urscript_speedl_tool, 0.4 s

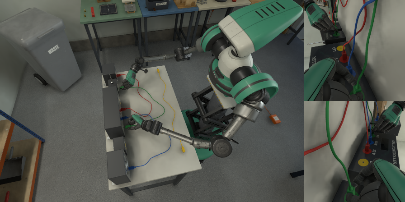R -208 935 754, -78 60 -16, 21 1 -98, 2, tips 16 36 124, 16 60 125, 6 45 62, -10 42 56, -22 41 51. L -143 935 442, -79 59 -17, 21 -1 -98, 2, tips 16 -35 124, 16 -61 125, 6 -44 65, -10 -42 58, -22 -41 53. Base. Camera 1801, 0 83 56, 100 0 0

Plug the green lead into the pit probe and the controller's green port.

speedl(in_tool([-0.011, -0.010, 0.020, -0.04, 0.00, -0.03]), a=5) # right
rq_move(255) # right
set_thumb([0.009, 0.049, -0.028]) # right
set_index([0.010, -0.047, -0.030]) # right
set_middle([0.000, 0.000, 0.003]) # right
set_ring([-0.001, 0.003, 0.000]) # right
set_little([0.000, 0.000, 0.000]) # right
speedl(in_tool([-0.012, 0.010, 0.017, 0.04, 0.00, 0.03]), a=5) # left
rq_move(254) # left
set_thumb([0.008, -0.062, -0.033]) # left
set_index([0.012, 0.062, -0.036]) # left
set_middle([0.000, 0.000, -0.004]) # left
set_ring([0.000, 0.000, 0.000]) # left
set_little([0.000, 0.000, 0.000]) # left
set_base([0.000, 0.000, 0.000])
